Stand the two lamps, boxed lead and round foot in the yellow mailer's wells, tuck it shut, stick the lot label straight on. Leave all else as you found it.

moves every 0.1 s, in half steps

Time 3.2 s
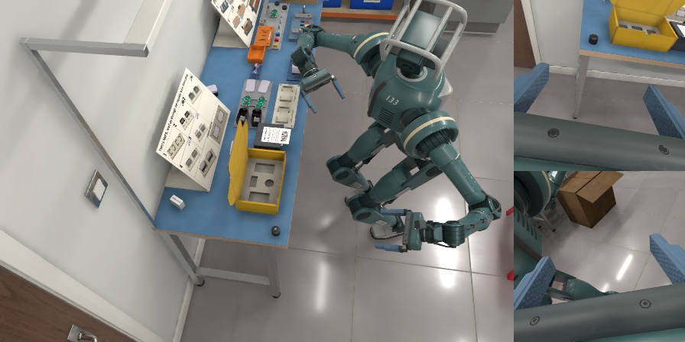C558 R545804506546535418412509454110e534819615 L577820388412540525527500596110e674841413

B521507561
R500500500 B519506554
B516505546
B512504537
B509503526
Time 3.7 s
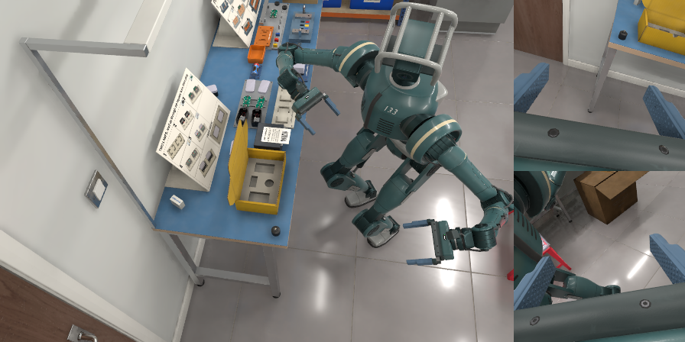C558 R541804485561535429422509438110e509819591 L594820376408540508509500600110e685841419

B506502516
hold
hold
hold
hold
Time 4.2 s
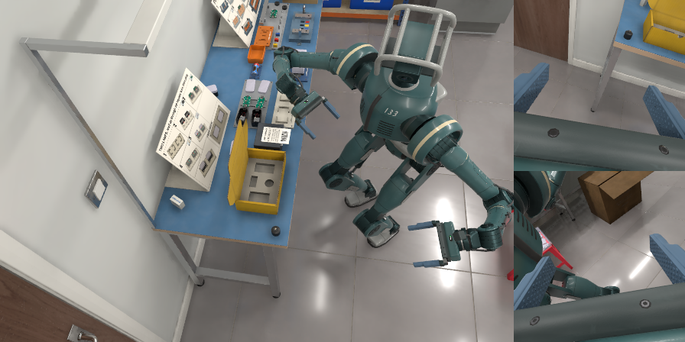C558 R541803482563535430424509436110e506819587 L597820374408540505506500600110e686841420

hold
E497500
E482501
E455503
E421505
